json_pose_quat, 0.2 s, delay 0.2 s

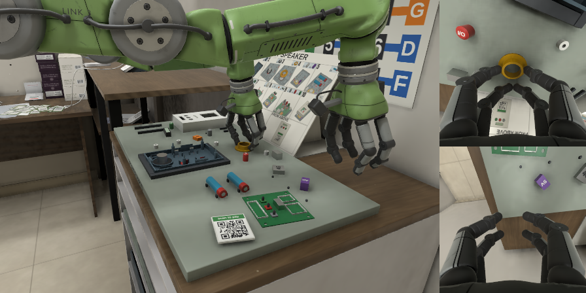R 705 -342 965, 20 -1 -98, 5 100 0, 34, tips 18 -25 147, 18 25 147, -18 25 147, -18 -25 147. L 654 -26 900, 21 7 -98, -31 95 0, 35, tips 18 25 147, 18 -26 146, -18 -7 147, -18 9 147. Base. Camera 272 -703 1184, 37 85 -36, 92 -40 1
{"right": {"position": [0.705, -0.342, 0.965], "rotation": [0.100, 0.027, 0.995, -0.003], "gripper": 0.034, "thumb": [0.018, -0.025, 0.147], "index": [0.018, 0.025, 0.147], "middle": [-0.018, 0.025, 0.147], "ring": [-0.018, -0.025, 0.147]}, "left": {"position": [0.654, -0.026, 0.900], "rotation": [0.108, -0.158, 0.981, 0.018], "gripper": 0.035, "thumb": [0.018, 0.025, 0.147], "index": [0.018, -0.026, 0.146], "middle": [-0.018, -0.007, 0.147], "ring": [-0.018, 0.009, 0.147]}, "base": [0.000, 0.000, 0.000]}

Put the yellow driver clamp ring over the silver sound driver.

{"left": {"position": [0.654, -0.026, 0.899], "rotation": [0.108, -0.158, 0.981, 0.019], "gripper": 0.018, "thumb": [0.018, 0.006, 0.140], "index": [0.018, -0.001, 0.137], "middle": [-0.018, 0.017, 0.133], "ring": [-0.018, -0.015, 0.133]}}
